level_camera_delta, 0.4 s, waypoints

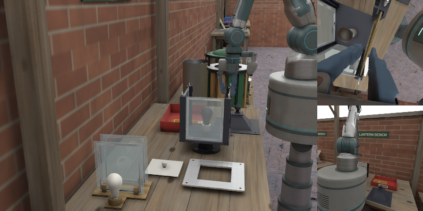R 319 401 1521, -1 100 0, 98 1 -21, 21. Base. Camera 684, 0 29 96, 100 1 0

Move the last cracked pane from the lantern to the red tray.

R495526501500500500479 B500500500
